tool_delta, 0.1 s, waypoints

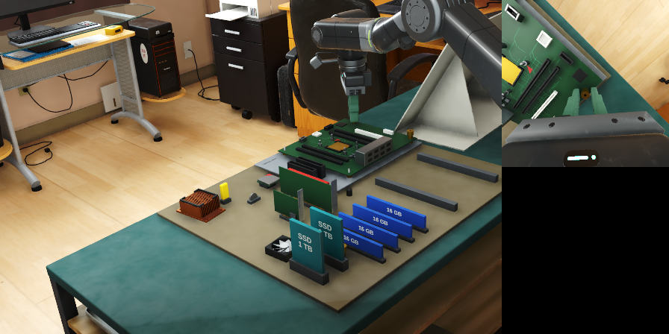R 198 622 1554, 0 100 0, 1 0 100, 21. Base. Camera 670, -4 43 90, 100 10 0

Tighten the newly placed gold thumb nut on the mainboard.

R501500501500500426500 B500500501
